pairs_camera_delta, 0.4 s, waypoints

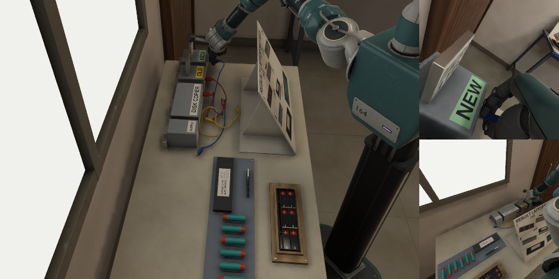R 11 -325 1678, -8 62 78, 10 -77 62, 6, tips 8 37 123, 22 51 123, 7 63 126, -10 43 56, -22 42 51. Base. Camera 1012, 1 -70 -71

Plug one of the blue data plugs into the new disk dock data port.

position x=+27 y=+10 z=-6 rotation rx=-2.9 ry=+9.2 rz=+7.6 grip=-6 thumb thumb_x=+1 thumb_y=+11 thumb_z=-4 index index_x=+0 index_y=+0 index_z=+0 middle middle_x=-1 middle_y=-12 middle_z=-5 ring ring_x=+0 ring_y=+0 ring_z=+0 little little_x=+0 little_y=+0 little_z=+0 | base forward=+0 left=+0 turn_left=+0.0
